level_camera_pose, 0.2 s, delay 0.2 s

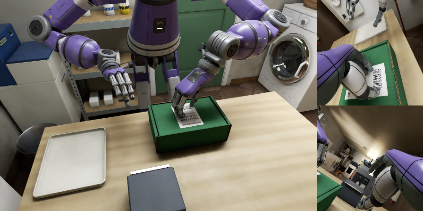R -102 371 470, 31 61 -73, 24 -79 -56, 70, tips 15 4 125, 21 89 126, 4 89 126, -13 90 122. L 79 426 502, -2 100 0, 86 2 52, 40, tips 15 -19 124, 21 -74 125, 4 -74 125, -12 -75 122. Base. Camera 519, -2 64 77, 100 2 0
R475593368531561427524421444070t500500500i500500500m500500500r500500500 L520607375498600500586502552040t500500500i500500500m500500500r500500500 B500500500

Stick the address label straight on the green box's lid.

R474593367531562428524421443070r500499500 L520608376499600501586501551040
